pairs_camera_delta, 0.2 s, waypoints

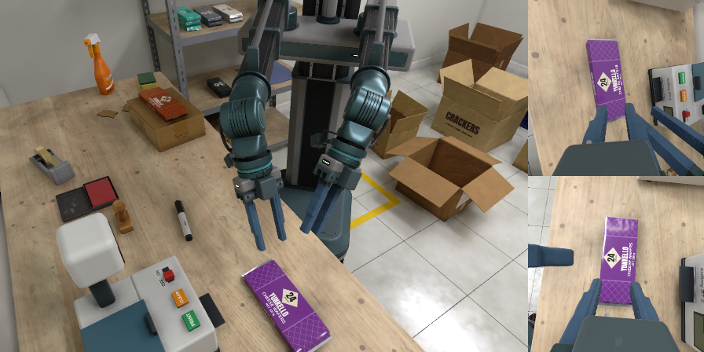R 14 121 693, 21 92 33, -85 34 -40, 36. L 92 97 689, -38 90 21, -73 -15 -66, 22. Camera 692, 1 -76 -65

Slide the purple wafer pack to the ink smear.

R: position x=+0 y=+23 z=+19 rotation rx=+0.5 ry=-0.2 rz=+0.2 | L: position x=+0 y=+21 z=+18 rotation rx=+0.0 ry=+0.0 rz=+0.1
